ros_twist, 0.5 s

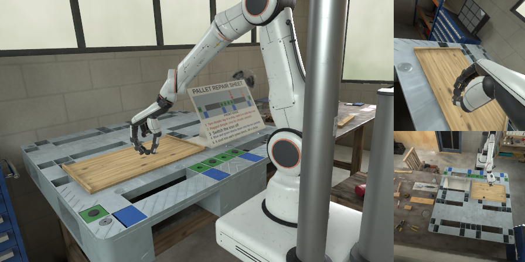R 617 115 1053, 2 1 -100, 84 55 2, 22, tips 21 44 176, 33 87 177, 9 87 178, -14 61 80, -31 59 72. Base. Camera -250 589 1396, 73 -62 -28, -66 -75 -6

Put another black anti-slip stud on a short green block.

twist: {linear: {x: -0.187, y: -0.153, z: 0.001}, angular: {x: -0.02, y: 0.00, z: 0.25}}
gripper: {position: 0.007}
thumb: {thumb_x: 0.000, thumb_y: 0.000, thumb_z: 0.000}
index: {index_x: 0.000, index_y: 0.000, index_z: 0.000}
middle: {middle_x: 0.000, middle_y: 0.000, middle_z: 0.000}
ring: {ring_x: 0.000, ring_y: 0.000, ring_z: 0.000}
little: {little_x: 0.000, little_y: 0.000, little_z: 0.000}
cmd_vel: {linear: {x: 0.000, y: 0.000}, angular: {z: 0.000}}
